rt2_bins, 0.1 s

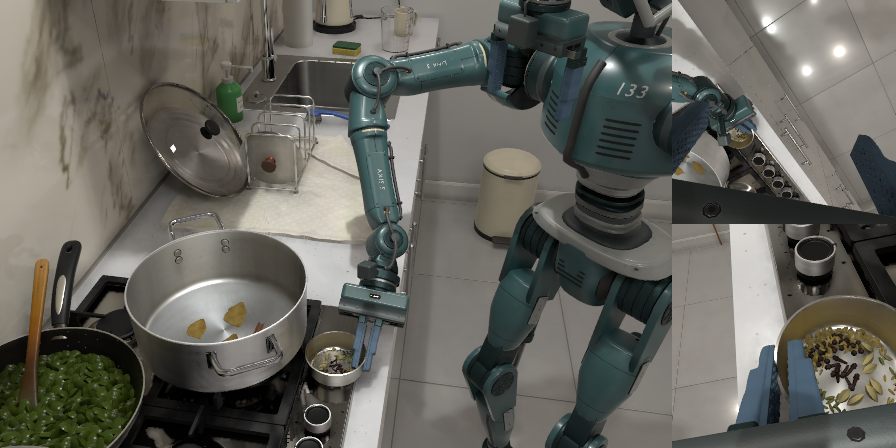R 588 -7 31, 63 52 -58, 68 -73 9, 8. L 350 41 450, 0 0 -100, 0 100 0, 110. Camera 1040 565 793, -48 -68 -56, -82 57 0

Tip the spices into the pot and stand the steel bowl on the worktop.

0 126 130 131 128 128 128 255 128 128 128 128 128 128 0
